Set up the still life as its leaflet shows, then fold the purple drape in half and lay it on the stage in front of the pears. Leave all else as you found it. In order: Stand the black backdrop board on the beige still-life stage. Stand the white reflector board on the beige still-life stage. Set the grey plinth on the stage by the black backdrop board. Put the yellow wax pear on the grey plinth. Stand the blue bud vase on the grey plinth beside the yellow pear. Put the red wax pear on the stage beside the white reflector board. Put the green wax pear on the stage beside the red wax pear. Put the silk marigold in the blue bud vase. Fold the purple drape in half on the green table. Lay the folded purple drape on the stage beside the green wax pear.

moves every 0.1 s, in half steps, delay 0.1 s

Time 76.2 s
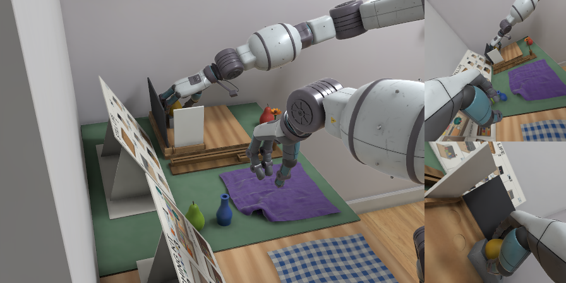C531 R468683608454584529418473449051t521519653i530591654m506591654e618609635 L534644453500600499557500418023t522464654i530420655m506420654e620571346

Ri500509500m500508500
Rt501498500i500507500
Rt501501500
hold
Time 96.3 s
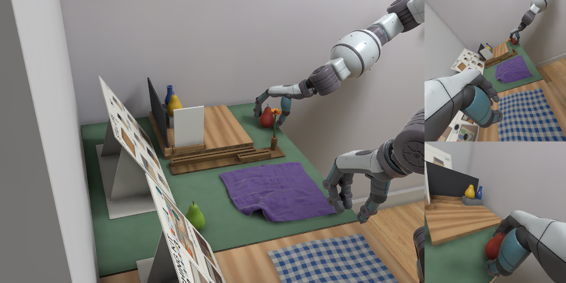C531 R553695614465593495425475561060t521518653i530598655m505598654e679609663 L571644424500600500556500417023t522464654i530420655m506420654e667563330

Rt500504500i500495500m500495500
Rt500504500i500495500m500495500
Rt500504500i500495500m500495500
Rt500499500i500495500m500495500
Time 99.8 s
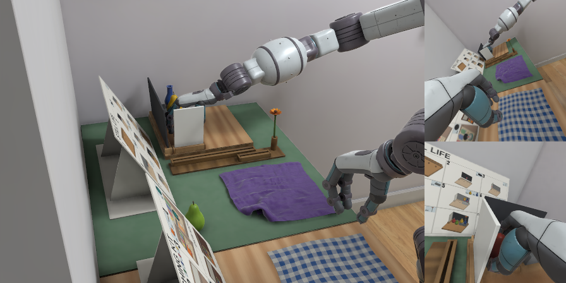C531 R476688577470593480406475521047t521522653i530590655m506589654e619618629 L571644425500600500556500417023t522464654i530420655m506420654e667563330

Rt502508500
hold
R500504500
R501508503
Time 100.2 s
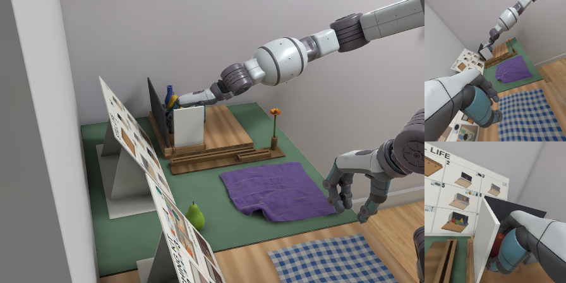C531 R476689577470593480406474521047t522522654i530590655m506589654e619619629 L571644424500600500556500417023t522464654i530420655m506420654e667563330

R501510503501500503500
R501510504
R499510502
R500510500
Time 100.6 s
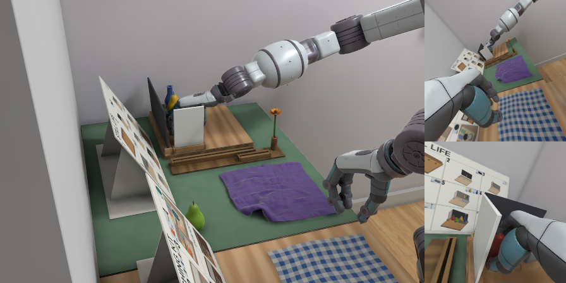C531 R476691578469593480406473521047t522522654i530590655m506589654e620620629 L571644425500600500556500417023t522464654i530420655m506420654e667563330

Rt500508499
hold
hold
hold
R500504500t500504500i500497500m500499500
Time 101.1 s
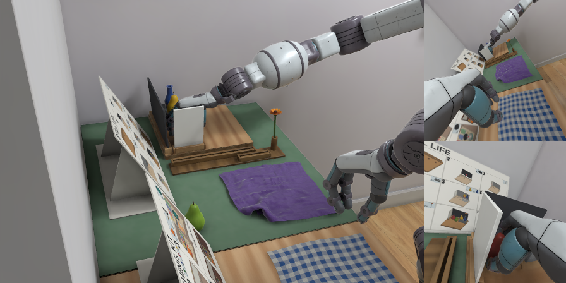C531 R476692578469593480406473521047t522522654i530590655m506589654e620620628 L571644424500600500556500417023t522464654i530420655m506420654e667563330

Rt500499500i500499500m500499500
Ri500501500m500501500
Rt500499500
Rt500499500i500501500m500502500
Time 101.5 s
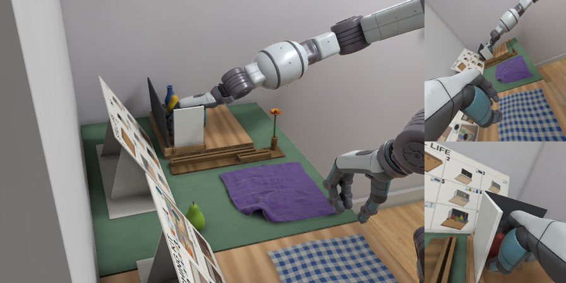C531 R476692578469593480406473521050t522521654i530592655m505590655e620620628 L571644424500600500556500417023t522464654i530420655m506420654e667563330

Rt500498500i500501500
Rt500494500i500505500m500506500
Rt499491500i500509500m500509500
Rt499491499i500507499
Rt499491499i500503499m500504500
hold
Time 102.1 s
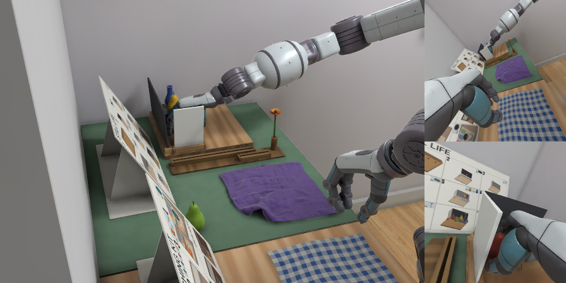C531 R476691578469593480406473521062t522517653i530600655m505599655e620620628 L571644424500600500556500417023t522464654i530420655m506420654e667563330

Rt499494500
Ri500499500
Rt498495500
Rt498496500
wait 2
R509482505t498492500i500504500m500504500
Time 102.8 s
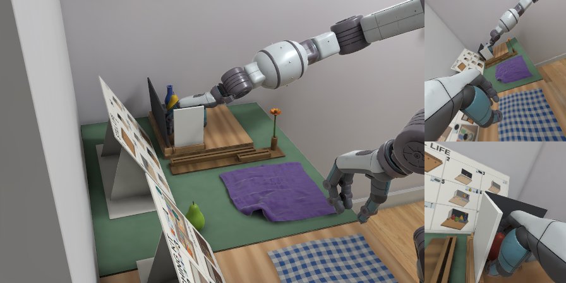C531 R476691578469593480406474521064t522515653i530599654m505599655e620620628 L571644424500600500556500417023t522464654i530420655m506420654e667563330

R516458510t498487500i500508500m500508500
R523428514t500493500e522466541
R532414511t501500500e523456548
R540406506t501504500e527454552
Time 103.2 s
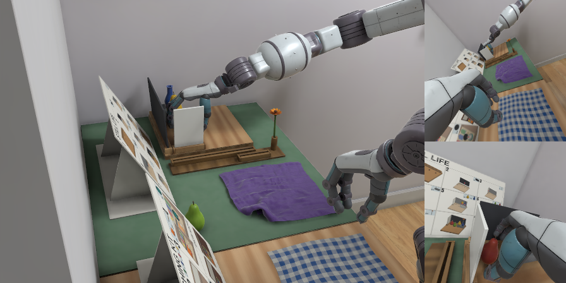C531 R480681580469593481406473521082t520504653i530606654m505607655e623617634 L571643425500600500556500417023t522464654i530420655m506420654e667563330

R547410493501498498500e526456547
R553416474501496496500
R557422458504496495500
R557438439505494493500
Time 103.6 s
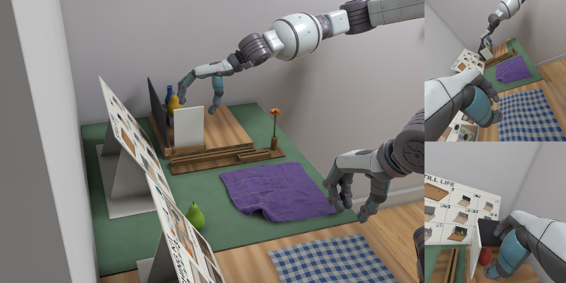C531 R491661577470593481406474519079t521508653i530607654m505607655e628608644 L571644425500600500556500417023t522464654i530420655m506420654e667563330

R552448425505492491500
R541462413505492491500e472486488
R530474402507492492500e457490472
R518486394508492490500e446500456
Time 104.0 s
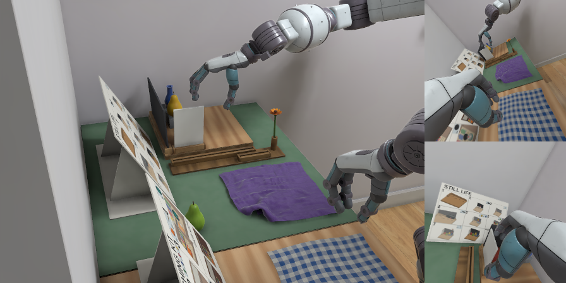C531 R501652560475596484404478514079t521508653i530607654m505607655e627604645 L571644425500600500556500417023t522464654i530420655m506420654e667563330

R508490393508492490500e439502445
R504500391508490488500e434504439
R502500391508490490500e434504435
R504500391508492490500e438502430
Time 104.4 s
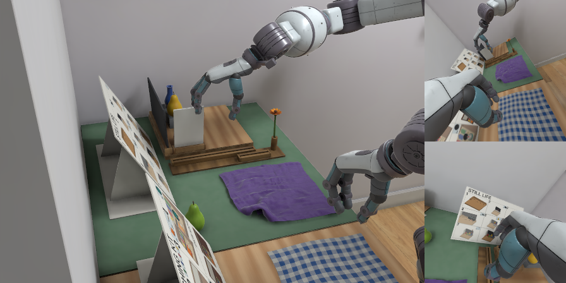C531 R504650534485598489401485505079t521508653i530607654m505607655e611605630 L571644424500600500556500417023t522464654i530420655m506420654e667563330

R503498393507492492500e441500426
R501500392507490492500e442500423
R499508394508490490500e444502417
R492518396507492492500e448504412
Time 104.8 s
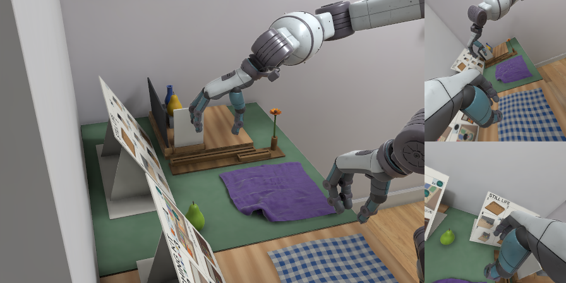C531 R505651514491599493400491499079t521508653i530607654m505607655e601605618 L571644425500600500556500417023t522464654i530420655m506420654e667563330

R484530401506494494500e455508410
R477548409504494495500e463514411
R469556417504496495500e471516414
R464566426503496497500e477520414
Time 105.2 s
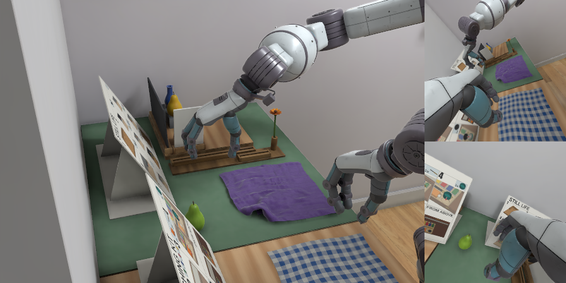C531 R500660491498600498400497494079t521508653i530607654m505607655e589608593 L571644424500600500556500417023t522464654i530420655m506420654e667563330

R462572432503496499500e483522416
R462568438503498499500
R465562443501498498500
R473550457500498500500
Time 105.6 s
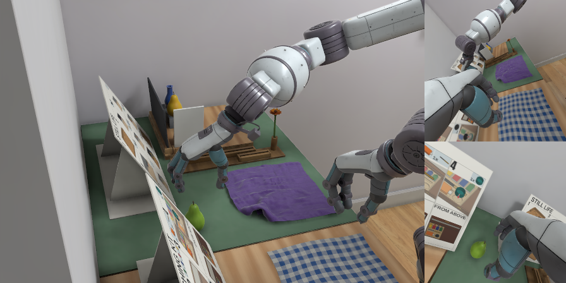C531 R492675477501600499400501491079t521508653i530607654m505607655e586612574 L571644424500600500556500417023t522464654i530420655m506420654e667563330

R483536471
R491518488
hold
R499500502
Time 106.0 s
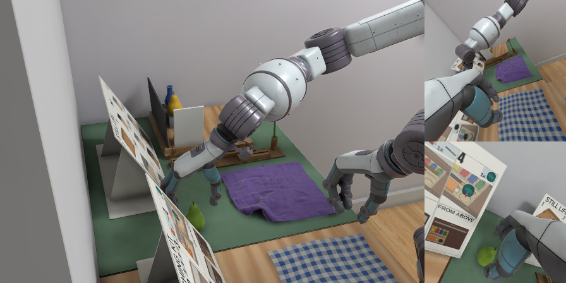C531 R489679473500600500400500491079t521508653i530607654m505607655e586613568 L571644424500600500556500417023t522464654i530420655m506420654e667563330

hold
R500504500
R500520500500498500500
R499538502e504510495
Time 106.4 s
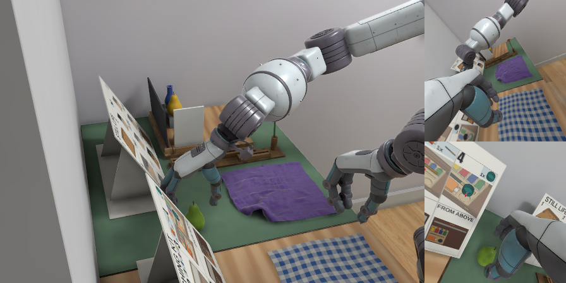C531 R489680473500600499400500491079t521508653i530607654m505607655e586613568 L571644424500600500556500417023t522464654i530420655m506420654e667563330

R499554502e507516492
R499558502
R502552501
R500536500
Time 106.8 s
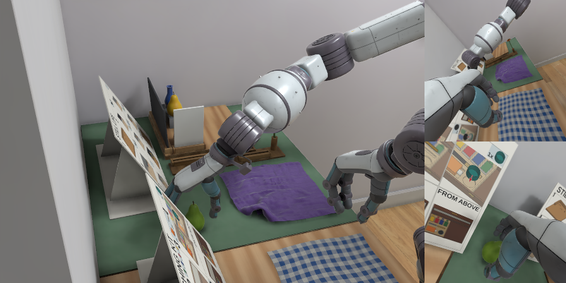C531 R490692473500600500401500490079t521508653i530607654m505607655e587617566 L571644425500600500556500417023t522464654i530420655m506420654e667563330

R500518500
hold
hold
Rt501503500i499497500m500498499
Rt501506500i499494500m500495499
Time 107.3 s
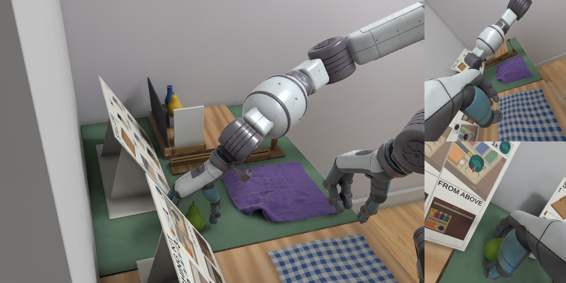C531 R490695473500600499401500490079t521508653i530607654m505607655e588619564 L571644424500600500556500417023t522464654i530420655m506420654e667563330

Ri500494500m500495500
Rt500506500i500495500m500495500
Rt500505500i500495500m500495500
Rt500505500i500495500m500495500
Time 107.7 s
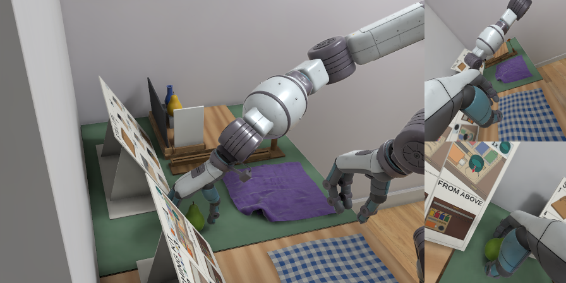C531 R490695473500600499401500490067t522514653i530601654m505602654e588619565 L571644424500600500556500417023t522464654i530420655m506420654e667563330

Rt500504500i500495500m500495500
Rt500504500i500495500m500496500
Rt500504500i500495500m500496500
Rt500504500i500496500m500496500
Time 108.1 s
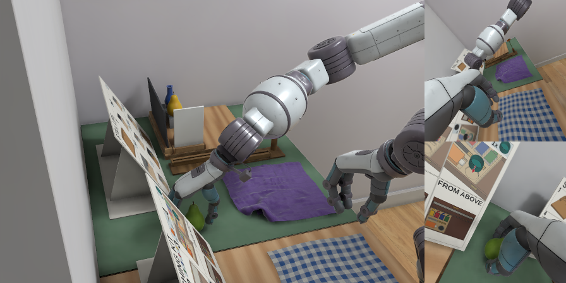C531 R490695473500600499401500490056t522519653i530595654m505596654e588619565 L571644424500600500556500417023t522464654i530420655m506420654e667563330

Rt500504500i500496500m500496500
Rt500499500i500501500m500496500
Rm500496500
Rm500496500
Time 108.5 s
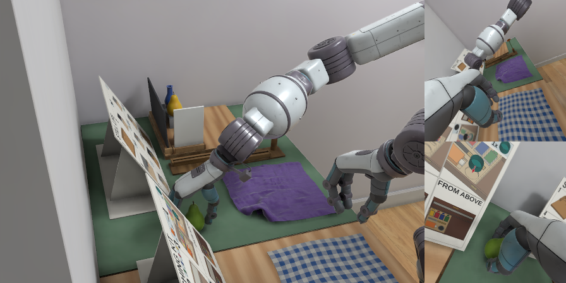C531 R490695473500600499401500490050t522521653i530592655m506591654e588619565 L571644424500600500556500417023t522464654i530420655m506420654e667563330

Rt500501500m500501500
Rt500505500i500497500m500501500
Rt500509500i500495500m500499500
hold
